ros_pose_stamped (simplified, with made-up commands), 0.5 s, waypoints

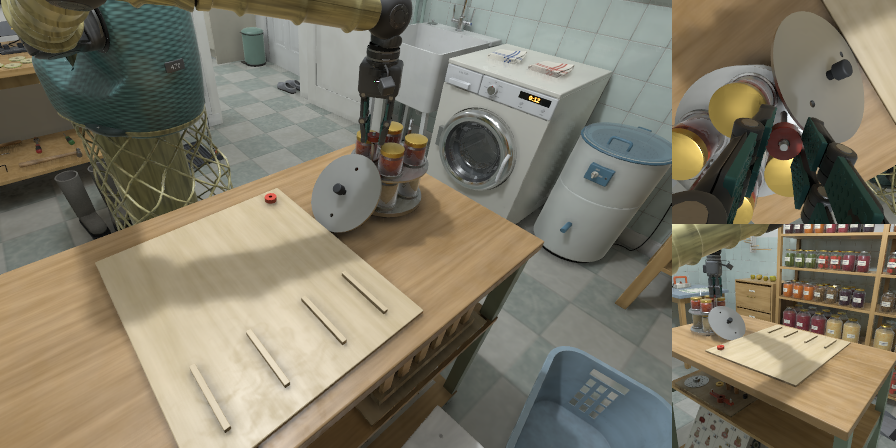R 833 37 204, 0 0 -100, -93 -36 0, 26. Base. Camera 1171 -624 565, -41 64 -65, 82 57 3
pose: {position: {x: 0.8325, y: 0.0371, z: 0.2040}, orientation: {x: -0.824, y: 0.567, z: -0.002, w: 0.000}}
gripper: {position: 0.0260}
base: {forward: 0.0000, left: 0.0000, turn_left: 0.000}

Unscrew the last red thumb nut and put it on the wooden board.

pose: {position: {x: 0.8330, y: 0.0378, z: 0.2047}, orientation: {x: -0.997, y: 0.075, z: -0.001, w: 0.001}}
gripper: {position: 0.0196}
base: {forward: 0.0001, left: 0.0000, turn_left: 0.000}
